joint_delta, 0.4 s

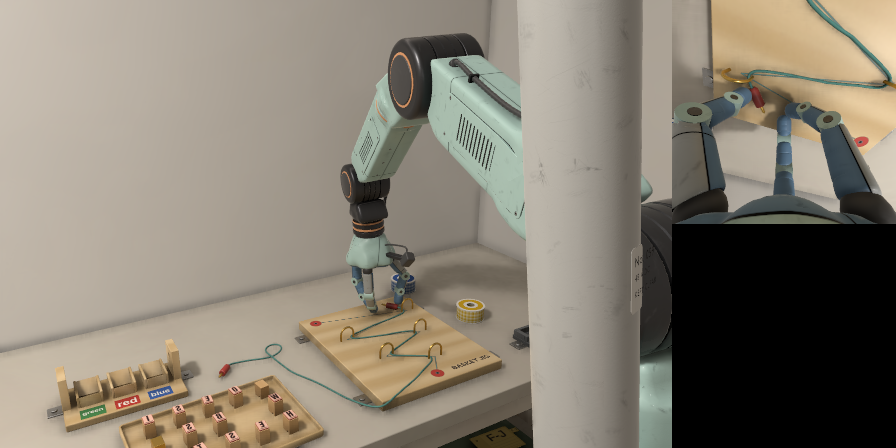R joints 26 56 70 -2 48 -87, 538 -291 37, -3 -7 -100, 46 88 -8, 30, tips 0 -49 147, 9 5 147, -8 5 147. Torso joints 285. Base. Camera -174 483 548, 69 -65 -31, -69 -72 -2

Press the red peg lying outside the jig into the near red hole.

R497466511500523507505t500513491i509505486m491505486
